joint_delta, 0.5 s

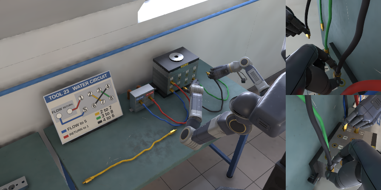R joints 27 26 -14 82 52 -70 -125, 617 -226 102, 81 -7 -58, 0 99 -12, 2, tips 18 36 124, 16 61 126, 7 45 63, -10 43 56, -22 42 51. L joints 19 40 -66 77 30 -37 -65, 619 -25 75, 81 7 -58, 0 99 12, 3, tips 15 -34 124, 21 -59 126, 6 -45 63, -10 -43 56, -22 -42 50. Torso joints 657. Base. Camera -316 967 1220, 61 -43 -67, -57 -82 0

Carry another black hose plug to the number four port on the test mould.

R494499500466507527475498t499515494i503483494m500501499r500500500l500500499 L490497496456512541484497t503485495i497515495m500500499r500499499l500500500 B500500500
